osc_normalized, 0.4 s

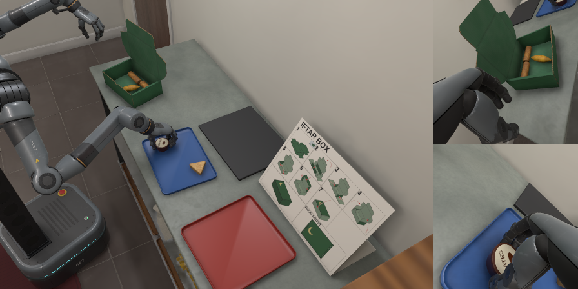R 453 -468 26, 0 -1 -100, 98 -22 0, 50, tips 16 8 124, 26 73 125, 6 76 124, -14 68 121. L 597 187 180, 0 -1 -100, -53 85 -1, 36, tips 17 -21 123, 26 -73 125, 6 -73 124, -15 -73 121. Base. Camera -158 -1345 1128, 50 47 -73, 69 -73 0

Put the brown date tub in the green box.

[0.015, 0.036, 0.327, 0.000, 0.000, 0.000, 0.28, 0.000, 0.000, 0.000, 0.000, 0.000, 0.000, 0.000, 0.000, 0.000, 0.000, 0.000, 0.000, 0.000, 0.000, 0.000, 0.000, 0.000, 0.000, 0.26, 0.000, 0.000, 0.000, 0.000, 0.000, 0.000, 0.000, 0.000, 0.000, 0.000, 0.000, 0.000, 0.000, 0.000, 0.000]
